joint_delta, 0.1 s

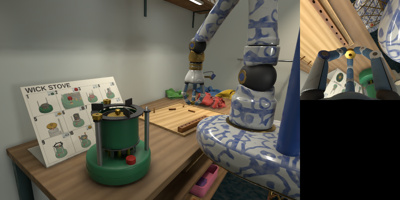R joints 47 -1 33 143 1 37 -126, 315 -63 171, 2 -1 -100, -37 93 -2, 21, tips 0 -18 146, 17 10 146, -16 10 146. Torso joints 575. Base. Camera -51 717 394, 60 -76 -25, -78 -63 1

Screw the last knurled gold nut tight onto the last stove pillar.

R438459538498551539436485t500508496i489494495m511493495
